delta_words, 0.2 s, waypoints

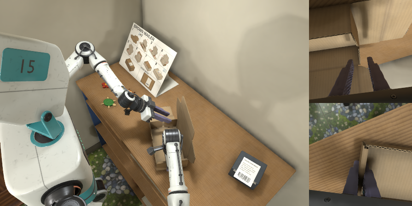R 65 963 447, 0 100 0, -14 0 99, 9. L 65 890 683, 75 66 11, -15 0 99, 34. Base. Camera 979, 0 75 66, 100 0 0

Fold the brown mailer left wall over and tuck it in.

R right 0 tipaway 0 close 2 L left 12 up 14 away 21 tipnear 1 tipleft 10 close 6 B500500500
